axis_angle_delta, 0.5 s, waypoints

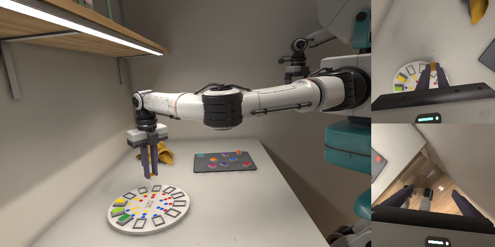R 407 -169 997, 0 0 -100, 0 -100 0, 128. L 445 608 839, 10 0 -100, 10 -99 1, 19. Camera -257 863 1165, 84 -49 -21, -52 -85 -8

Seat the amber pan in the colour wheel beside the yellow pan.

right position: 0.0 0.0 0.0; rotation: -0.35 0.15 -0.92 0.1
left position: -2.1 8.6 -0.7; rotation: 0.04 0.00 1.00 14.6; gripper: 1.3
